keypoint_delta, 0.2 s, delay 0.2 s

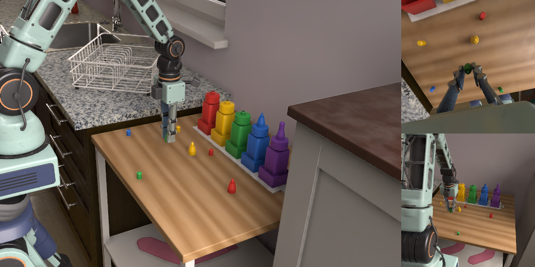R -69 632 1216, 0 100 0, 51 0 -86, 23. Base. Camera 700, 2 46 89, 100 -5 0

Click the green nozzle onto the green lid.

R575440504510500481489500517 B500500500
